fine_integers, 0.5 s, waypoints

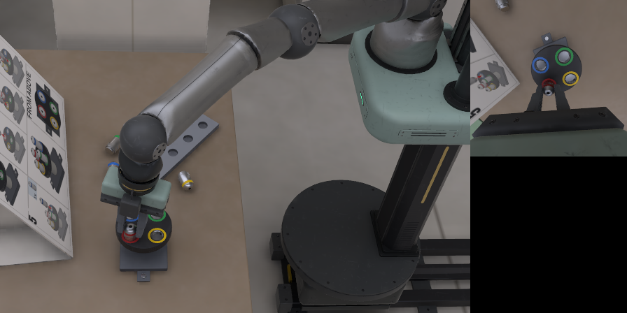R 638 475 101, 10 8 -99, -96 27 -7, 23. Camera 614 1301 1273, -11 -64 -76, -99 7 9
63754,47547,10094,-18249,24034,62,2300

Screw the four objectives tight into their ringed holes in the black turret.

63771,47525,10073,-1769,30378,1005,1513
